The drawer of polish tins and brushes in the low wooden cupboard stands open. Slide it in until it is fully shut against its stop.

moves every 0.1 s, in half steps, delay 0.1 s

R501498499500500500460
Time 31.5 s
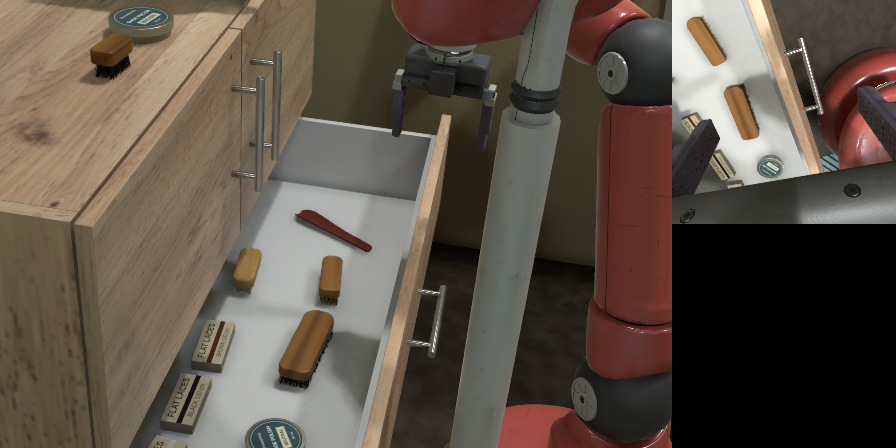C533 R544665566500600500596500472110e585601489

R503502497501500501460
R506508495500500503460
R510520488501498507460
R515532483504498510460
R520548475505498514460
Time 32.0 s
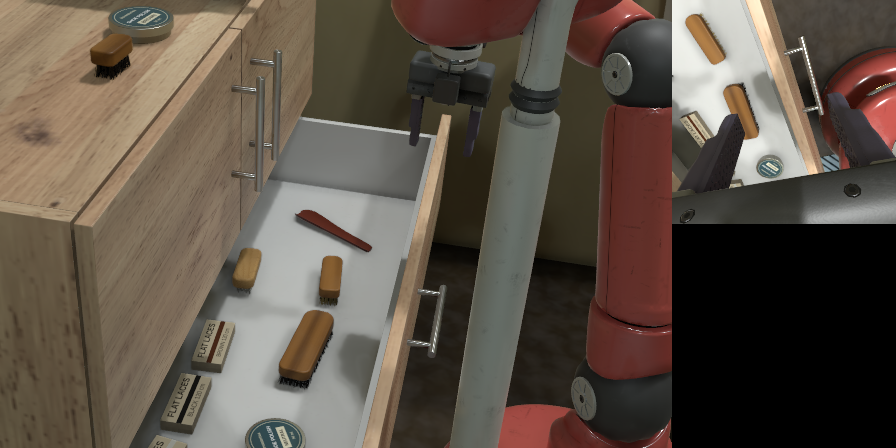C533 R546669564496600501596504473052e587600486

R526564470504496516460
R532576464504496516462
R531582460504496516500
R529588458505496517500
R525590460505496517500
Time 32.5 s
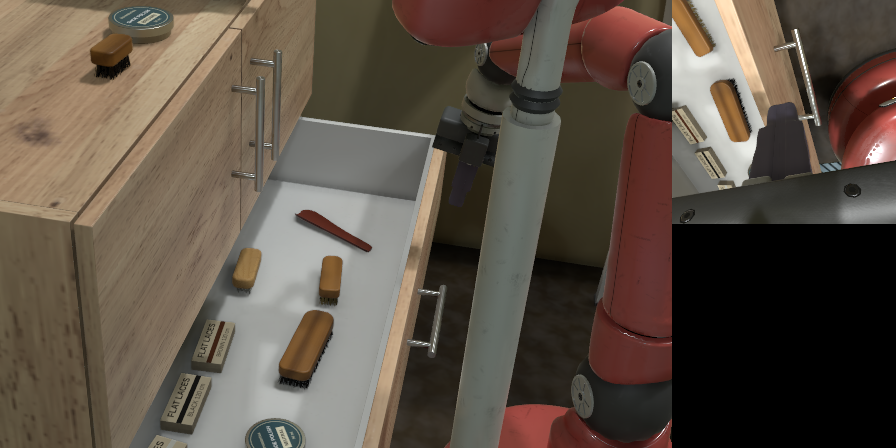C533 R553689555481598504595519476000e590599476

R518590461504498516500
R507592463504498516500
R488584470504496516500
R468566481504496516500
R455542490504496516500
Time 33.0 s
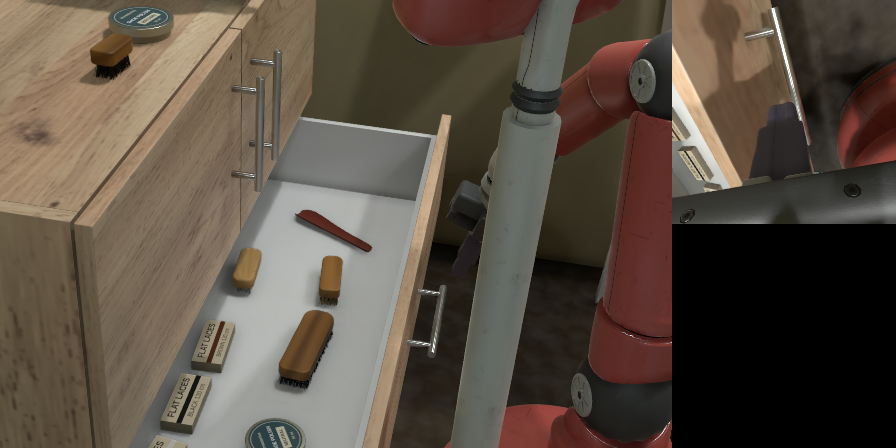C533 R552712547467594507592534480000e590599480

R455524499505496514500
R462508503504498513500
R472500502503498509500
R484498501
hold
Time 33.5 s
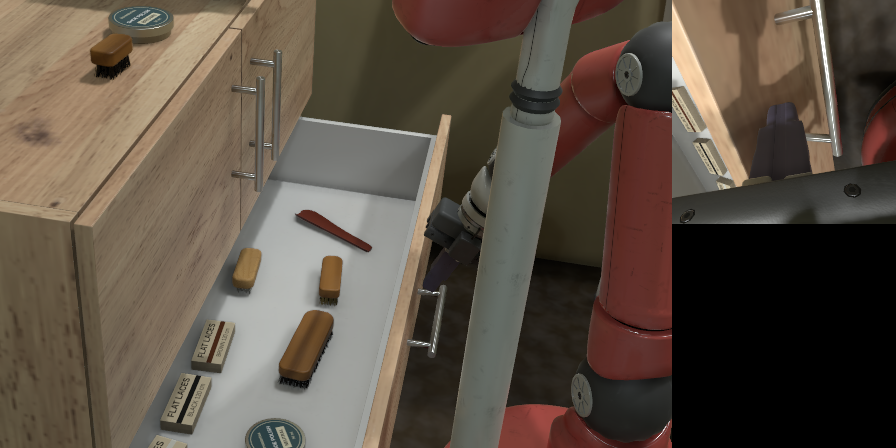C533 R544715548459591508589542483000e589600485

hold
R500498500
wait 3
R501496499
hold
R500498500
hold
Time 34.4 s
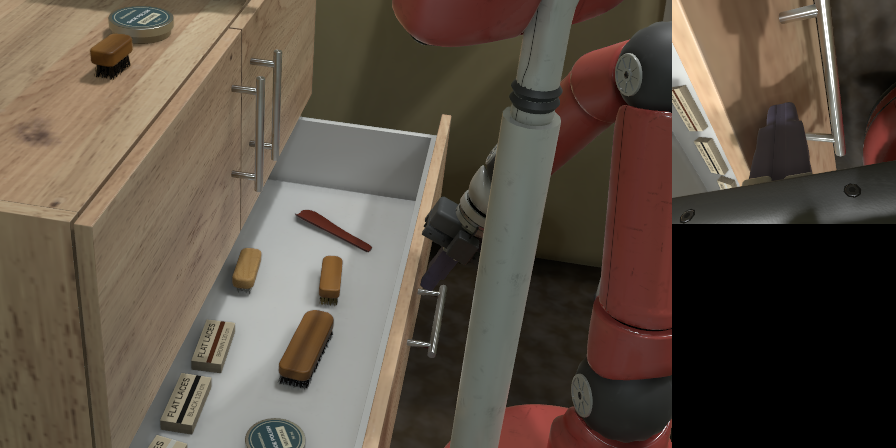C533 R544715548459591508589542483000e589600485

hold
R492498500
R483498502
R472498505500500503500
R456500509501500504500
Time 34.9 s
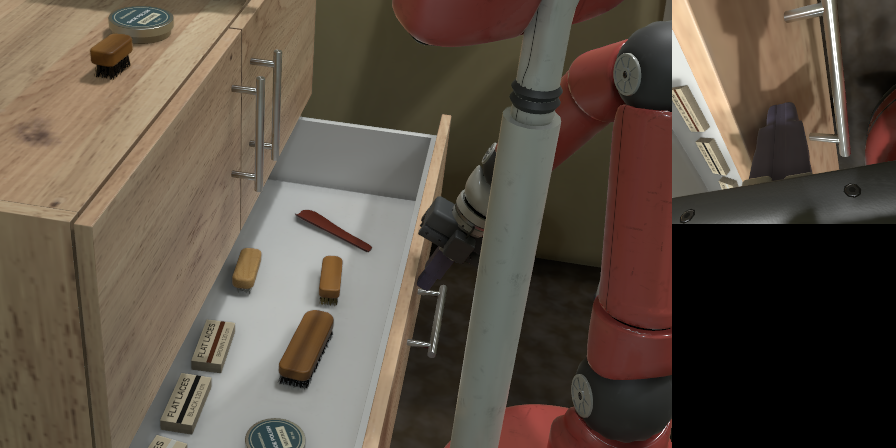C533 R542715548459591508589542483000e588600486

R433500514503500511500
R422500516504500516500
R415500517505500520500
R410500519505500520500
R409500517504500521500
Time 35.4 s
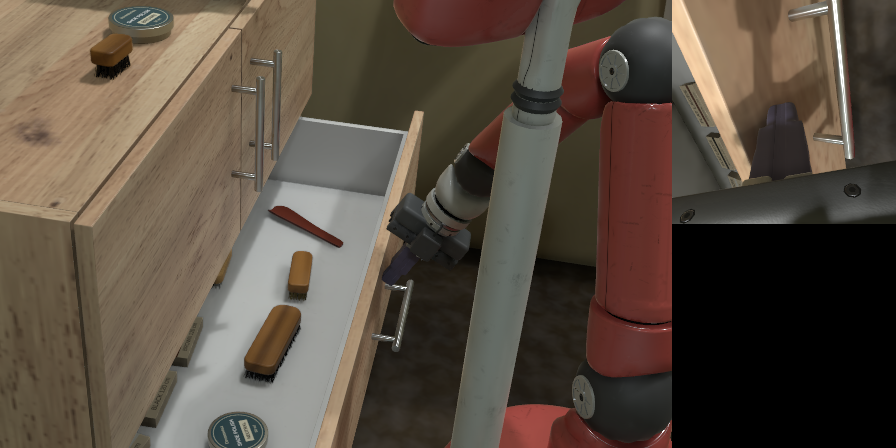C533 R525715551449585510584552484000e584602494

R409500517504500521500
R412500517505500523500
R410500519506500521500
R410500519505500520500e477526552
R412500517505500520500
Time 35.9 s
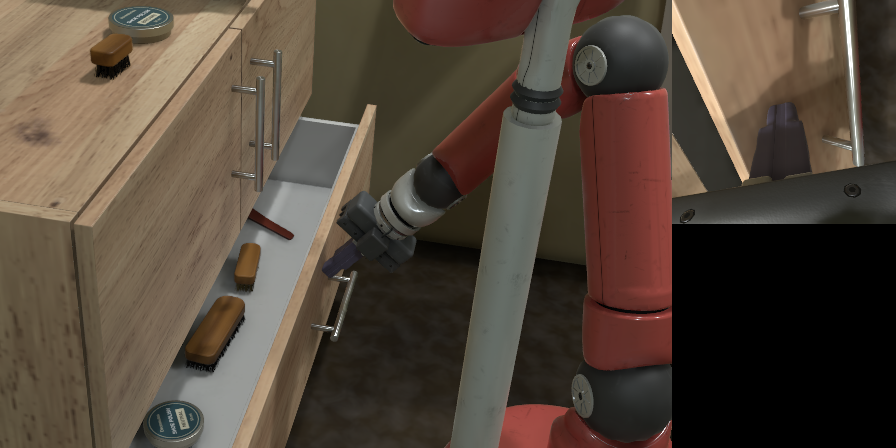C533 R503715556434574513573567486000e580607507

R418500515504500518500
R427500514504500516500
R439498511503498511500
R450498509
R460498507500500503500
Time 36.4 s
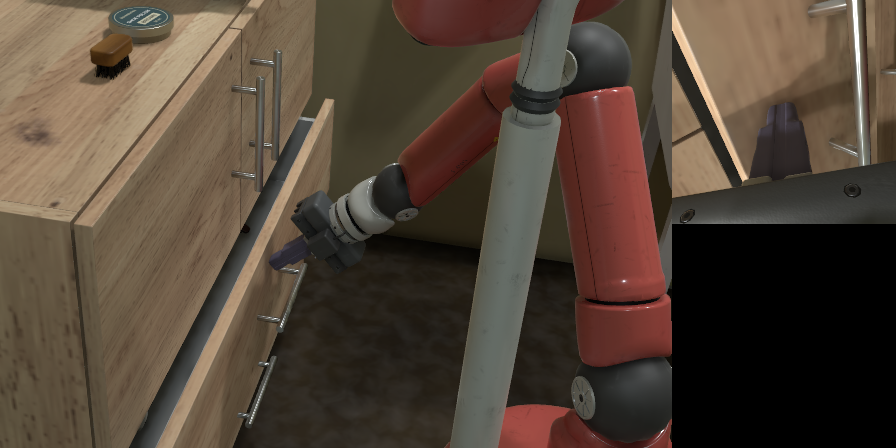C533 R485716559425565514564576488000e575613515

R466498505
R469498505
R469498505
R472498505
R479498504
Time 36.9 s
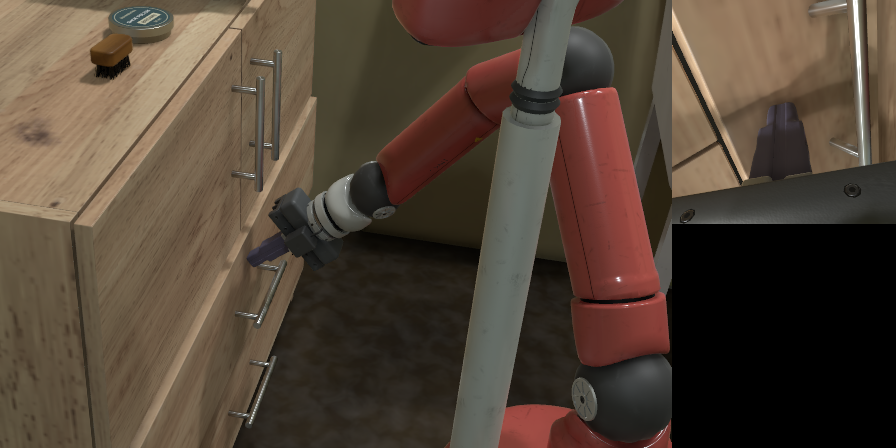C533 R477716560425565514563576487000e572615518

R487498501
hold
hold
R499498499
R509498497
R529496492500500497500
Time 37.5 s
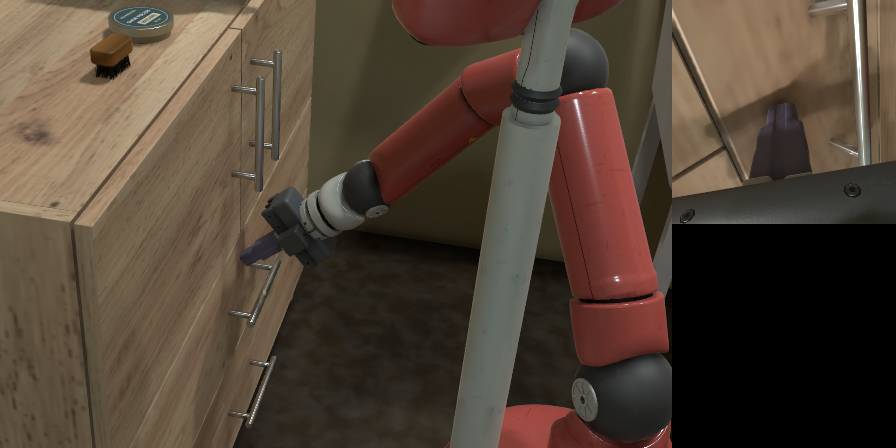C533 R476716561425564514563576487000e572615518

R551492490499500493540
R567484486499500490540
R578478484499500487540
R580470482498500486540
R577464482498500486540
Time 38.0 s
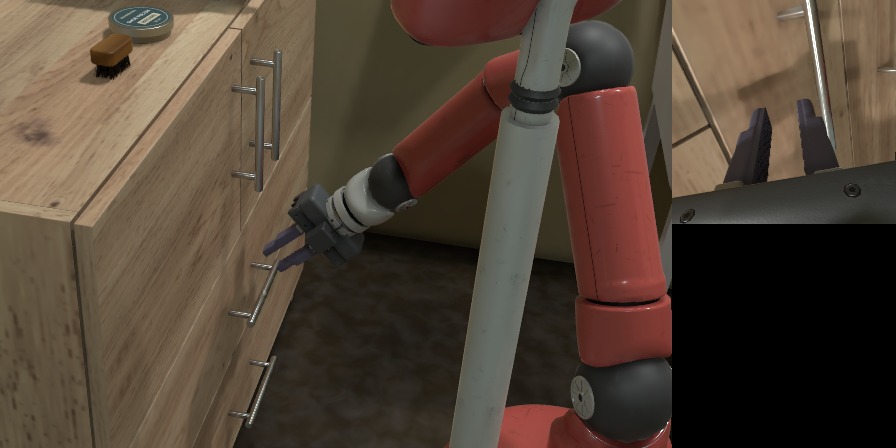C533 R491712558430570514569571487036e579608507

R564464486497500489540
R550466489497500491540
R534476492499500493538
R520484495499500496500
R510492496
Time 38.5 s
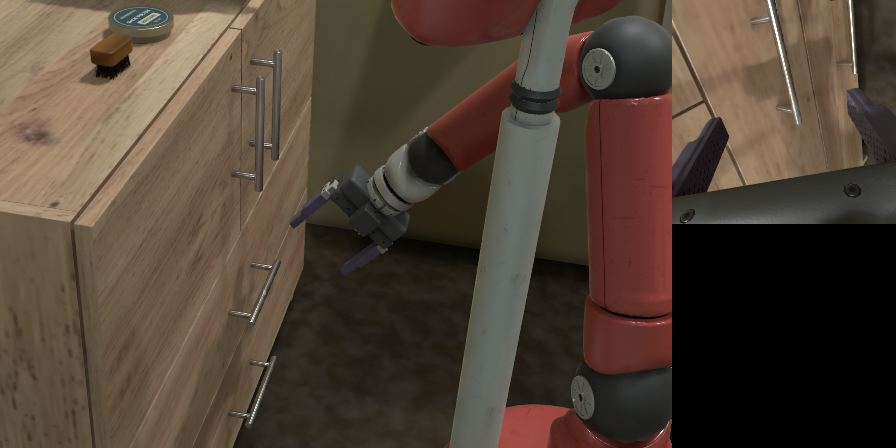C533 R505704555436576513575565485108e583603495

hold
hold
hold
hold
R500498500
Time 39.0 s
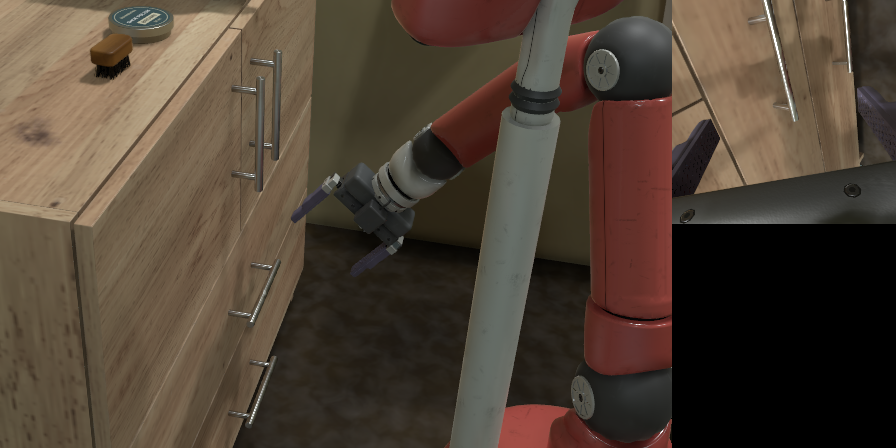C533 R505704555437576512575565485110e583603494

hold
hold
hold
hold
hold
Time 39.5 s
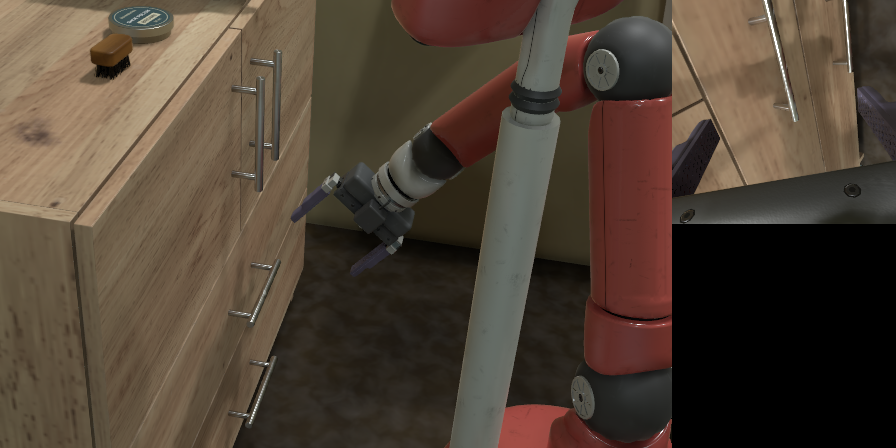C533 R505704555437576512575565485110e583603495

done
